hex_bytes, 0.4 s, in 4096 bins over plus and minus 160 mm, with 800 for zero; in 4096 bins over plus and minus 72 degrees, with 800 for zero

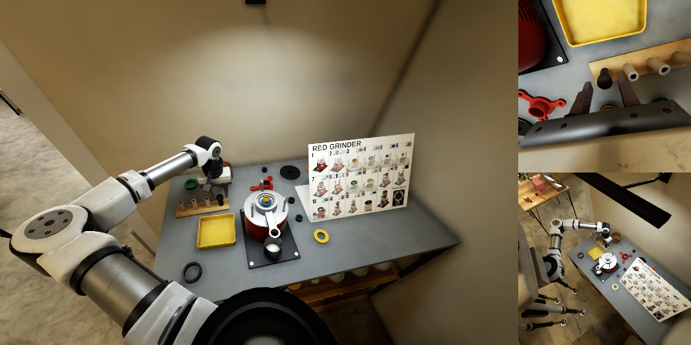R -157 561 462, 0 100 0, -98 0 -19, 45. Base. Head 4 44. Camera 632, 0 69 72, 100 0 0

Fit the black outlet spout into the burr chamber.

7FE7FE83D800800800DAE800800800800800
